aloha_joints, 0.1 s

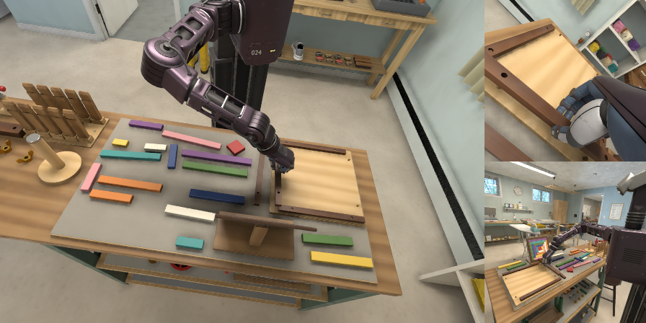R joints 95 43 -116 101 99 -31 -16, 500 -75 69, 1 -1 -100, 40 92 0, 13, tips 12 27 104, 20 52 105, 5 52 105, -9 36 47, -19 36 43. Torso joints 646. Base. Camera 841 -367 665, -53 26 -81, 32 94 9
[1.665, 0.746, -2.021, 1.758, 1.728, -0.547, -0.279, 0.16, 0.012, 0.027, 0.104, 0.020, 0.052, 0.105, 0.005, 0.052, 0.105, -0.009, 0.036, 0.047, -0.019, 0.036, 0.043, 0.646, 0.000, 0.000, 0.000]

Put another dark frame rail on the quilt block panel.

[1.656, 0.743, -2.028, 1.755, 1.711, -0.533, -0.260, 0.00, 0.013, 0.043, 0.098, 0.019, 0.043, 0.102, 0.004, 0.043, 0.102, -0.009, 0.037, 0.047, -0.018, 0.035, 0.043, 0.646, 0.000, 0.000, 0.000]
